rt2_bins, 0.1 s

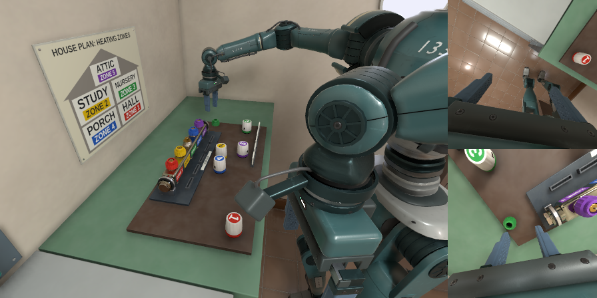R 475 -528 120, -1 1 -100, 56 83 0, 49. L 369 270 236, 0 0 -100, 0 -100 0, 110. Base. Camera 488 437 520, -6 -84 -54, -100 7 0

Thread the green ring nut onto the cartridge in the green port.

0 125 122 120 128 128 149 142 128 128 128 128 128 128 0 128 128 128
